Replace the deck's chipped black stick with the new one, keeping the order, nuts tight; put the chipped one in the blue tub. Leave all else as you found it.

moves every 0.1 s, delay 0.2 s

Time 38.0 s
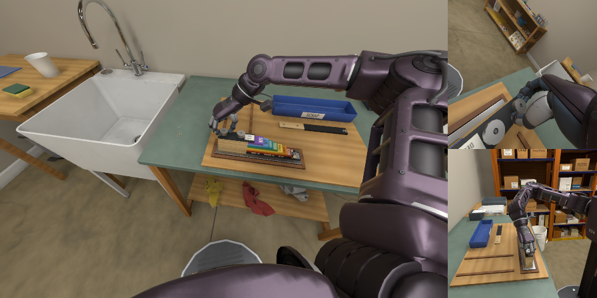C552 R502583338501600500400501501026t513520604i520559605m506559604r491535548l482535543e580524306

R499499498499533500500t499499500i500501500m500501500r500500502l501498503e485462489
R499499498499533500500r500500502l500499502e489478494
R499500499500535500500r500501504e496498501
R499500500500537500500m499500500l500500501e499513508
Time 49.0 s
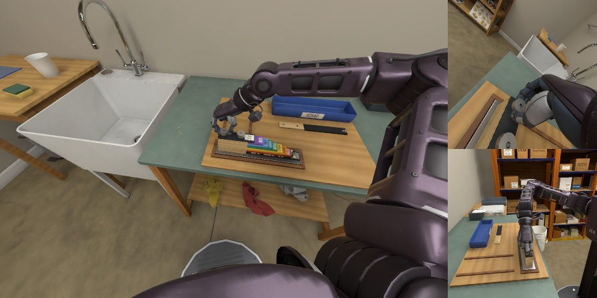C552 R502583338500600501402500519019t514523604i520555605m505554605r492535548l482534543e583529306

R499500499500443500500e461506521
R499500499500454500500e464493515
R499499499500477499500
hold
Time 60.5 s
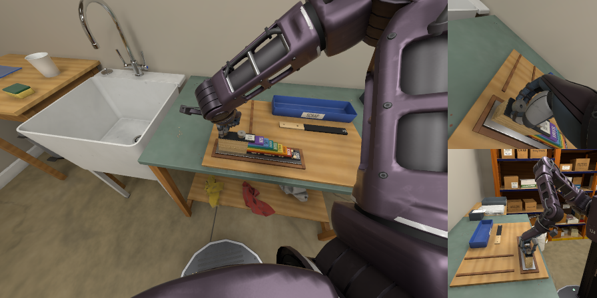C552 R502583338500600500512500599019t514523604i519554605m506555604r492534552l483533547e560505306

R501500499500445500500r500500498l500501498e547531492
R501500500500450500500
R500500500500456501500
R500500501500459501500t497512497i499492498m499494498r500501499l500501499e515526502
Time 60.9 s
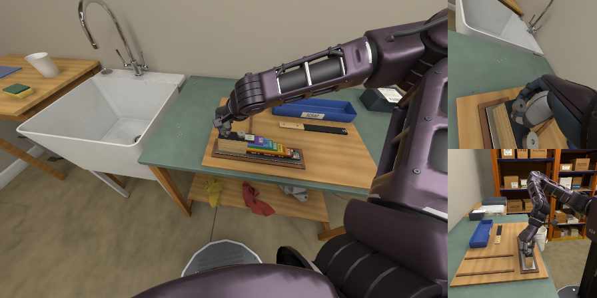C552 R502583338501600499444501583019t514523604i519555605m506555605r492534550l483533545e577517304

R500500501500458501500
R500500501500457500500
R500500501500453500500r499501499l500501499
R500500501500447500500
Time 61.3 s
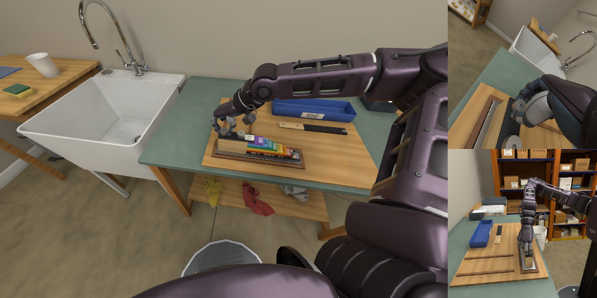C552 R502583338501600500406501534019t514523604i520555606m505555605r492534548l482534543e583526305

R500500501499444501500
R499500500499443501500e461507521
R499500500500455501500e465494515
R499499500500477500500
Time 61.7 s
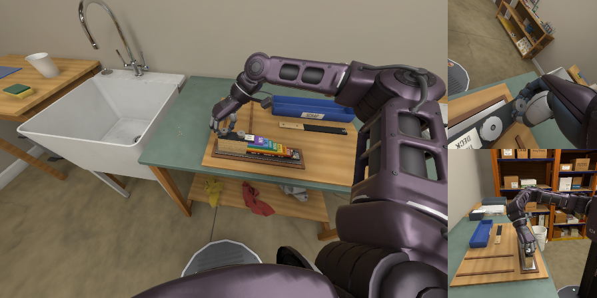C552 R502583338501600500408501461019t514524604i520555606m505556605r491535547l482535542e576537312

R499499500
hold
hold
R499500500500501500500t499506499i500496499m500497499
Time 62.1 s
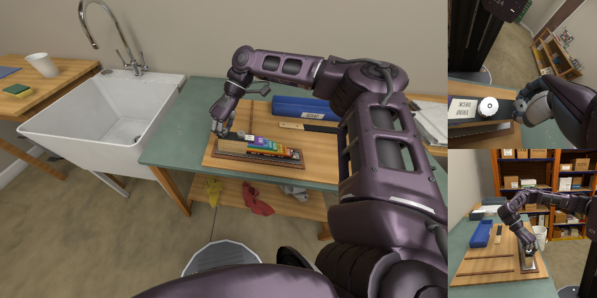C552 R502583338500600500431500428019t513524604i520555606m505556605r491535547l482535542e567536316

R499500499500504500500t501500500i500500501m500499500
R499499498500512500500t500498500i500502500m500502500
R499499498500522500500t500496500i500504500m500504500
R499499498500537500500e526490486
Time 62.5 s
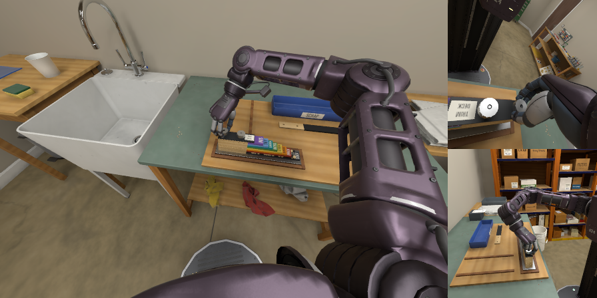C552 R502583338500600500428500431021t514522605i520555606m505556605r491535547l482535542e568536315

R499499498500549500500m500501500
R500499498500553500500i500502500m500501500r500500503l500499501e527477478
R499499498500552500500r500499503l500498504
R498499499500546501500t499500500r500498504l500499503
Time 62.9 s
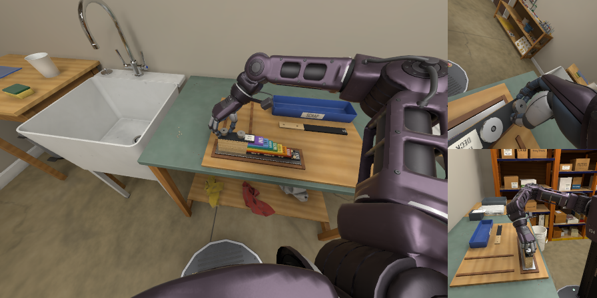C552 R502583338501600500402501482028t513519605i520559606m505559605r491535547l482535542e577532310

R498498499500539501500r500499505l501499505e494461486
R499499499499536501500e489466490
R499500498499536500500l501499503e493485496
R499500499500538500500r500500502e497505504
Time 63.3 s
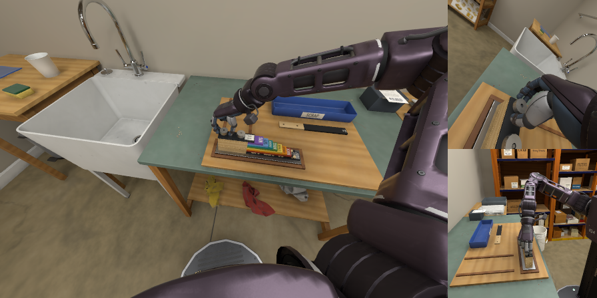C552 R502583338501600500410500544029t513519605i520560606m505560605r491533553l482533547e580517303

R499499501501541500500l500500501e495508509
R499498501501546500500l500500501
R498499500500552500500e465489513
R497500499500556501500i500500499e451481511
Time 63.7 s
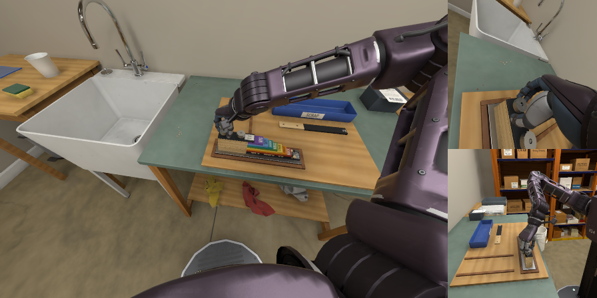C552 R502583337501600500457500590029t512519605i520560606m505560605r491534556l482533550e574515305

R498500499500557500500e439470503
R499500499500557499500e428462493
R499499500500557499500e430470488
R499499500500558500500e442487492
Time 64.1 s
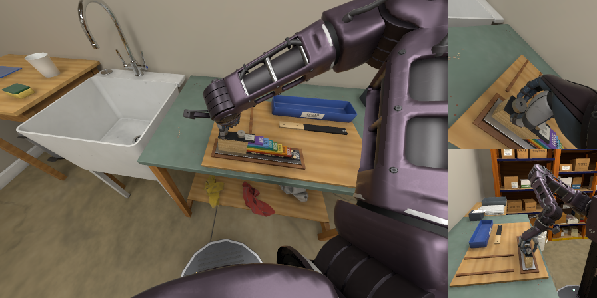C552 R502583337500600499527501596029t512519605i520560605m505560605r491534556l482533550e558507307

R500500499500558500500e450496494
R499500499500540500500e465499496
R498499499500517500500
hold
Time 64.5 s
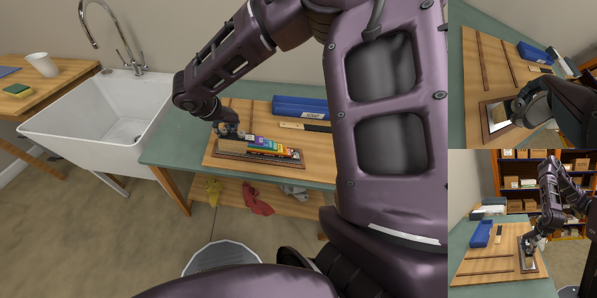C552 R502583337500600500589500546029t512519605i520560605m505560605r491534556l482533550e533500304

hold
hold
hold
R500500500t500498500i500501500m501501500
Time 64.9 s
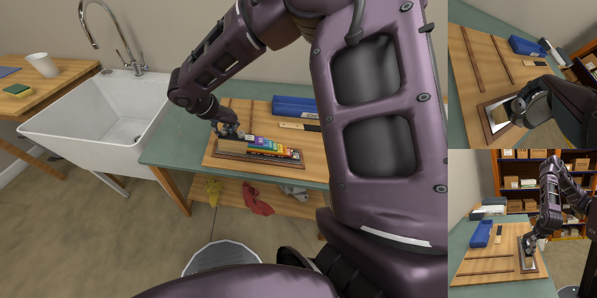C552 R502583337499600500592501539029t512519605i520560605m505560605r491534556l482533550e529500303

R500500501
R500500501
R500500501
hold
R499499500
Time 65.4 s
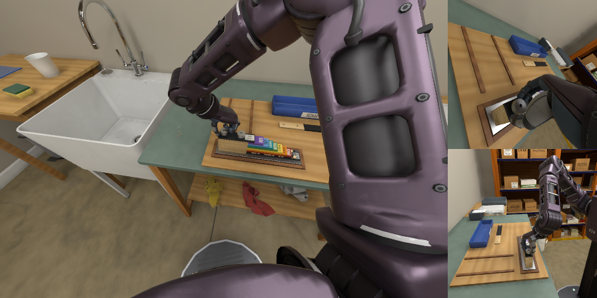C552 R502583338499600500592501539032t512517605i520561605m506561605r491534556l482533550e529500304

hold
hold
Rt500506500i500496500m500496500
hold
R500500499501498499500i500496500m500496500
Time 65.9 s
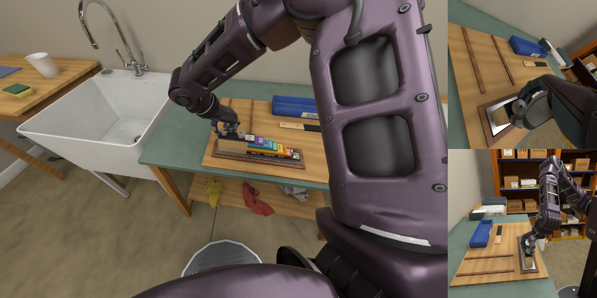C552 R502583338499600500592501539032t512517605i520561605m506561605r491534556l482533550e529500304

R500500499501496499500t500500499i500496500m500496500
R500500499500489500500i500496500m500496500
R500500499500479500500t501505499i499500500m500499500
R500499499500464500500t501511498i499499499m499498499r500500498l500501499
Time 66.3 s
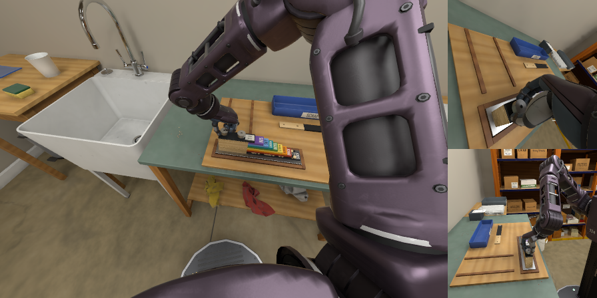C552 R502583338500600500590500544023t512520604i520556605m506556605r491534556l482533550e529500304

R500499499500451500500t501513498i500498499l501500498e540497500
R500499499500444500500t499513497i500497499m500497498r500500497e555506505
R500500499499443500500t498512497i500496499m500495498l501500498e566519508
R500500500500444500500t498513496i499495499m500494498r500500498l500500498e574536510
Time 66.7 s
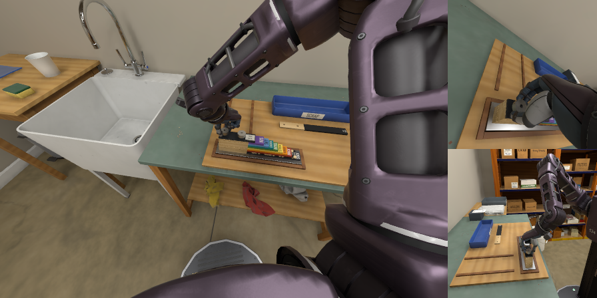C552 R502583338500600500551500586020t515523604i520555605m505556605r491534554l482533549e539498303

R500500500500444501500r500500498l500500498e573543505
R500499500500444501500t499514496i499494499m500493498r500500498l500500498e563543498
R500500500500445500500t498514496r500500498
R500500500500450500500r500500498l500501498
